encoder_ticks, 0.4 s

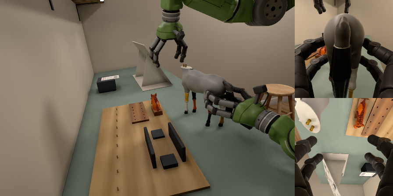R joints 15 -19 69 67 106 142 100, 456 -376 227, 1 -32 -95, 100 4 0, 87, tips 19 -54 146, 18 49 147, -18 48 147, -18 -49 147. L joints -29 8 -15 67 143 -74 -22, 374 -182 123, 19 -96 18, -98 -20 0, 58, tips 18 37 146, 18 -37 146, -18 -36 146, -18 35 145. Torso joints 838. Base. Camera 733 260 359, -24 -89 -38, -94 31 -12
2216,1829,2828,2812,3250,3663,3189,87,19,-54,146,18,49,147,-18,48,147,-18,-49,147,1714,2137,1872,2809,3681,1208,1795,58,18,37,146,18,-37,146,-18,-36,146,-18,35,145,838,0,0,2048

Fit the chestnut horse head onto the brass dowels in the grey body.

2232,1984,2748,2715,3271,3668,3254,58,19,-41,147,18,31,147,-18,31,147,-18,-31,147,1715,2133,1873,2817,3670,1215,1797,43,18,8,137,19,5,133,-17,7,129,-17,-7,126,838,0,0,2048
